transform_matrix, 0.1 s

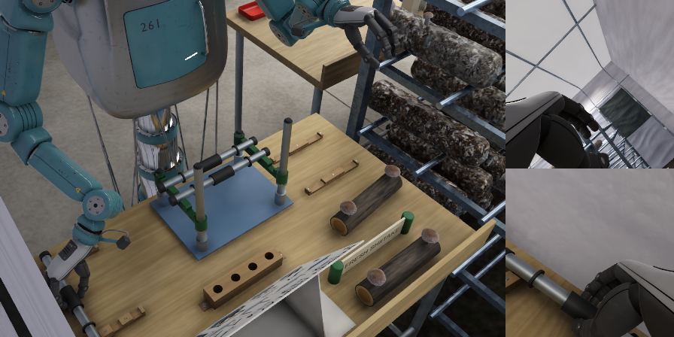R 347 -432 27, 21 -17 -96, -1 -99 17, 25, tips 15 27 124, 24 67 125, 6 66 125. L 526 255 481, 82 0 -57, -57 0 -82, 33, tips 15 -23 124, 24 -71 126, 7 -70 125. Base. Camera 1066 -538 1066, -54 46 -70, 62 78 3
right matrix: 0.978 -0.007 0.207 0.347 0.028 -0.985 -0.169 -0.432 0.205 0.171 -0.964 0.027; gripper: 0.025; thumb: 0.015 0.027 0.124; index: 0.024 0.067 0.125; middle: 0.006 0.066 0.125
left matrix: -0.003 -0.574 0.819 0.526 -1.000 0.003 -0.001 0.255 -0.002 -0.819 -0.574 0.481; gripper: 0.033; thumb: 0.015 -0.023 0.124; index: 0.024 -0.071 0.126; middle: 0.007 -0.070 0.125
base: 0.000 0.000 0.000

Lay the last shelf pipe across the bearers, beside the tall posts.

right matrix: 0.978 -0.003 0.209 0.348 0.032 -0.985 -0.168 -0.431 0.206 0.171 -0.963 0.051; gripper: 0.010; thumb: 0.017 0.049 0.117; index: 0.022 0.057 0.122; middle: 0.006 0.055 0.121
left matrix: -0.003 -0.573 0.819 0.526 -1.000 0.003 -0.002 0.255 -0.001 -0.819 -0.573 0.481; middle: 0.006 -0.070 0.125
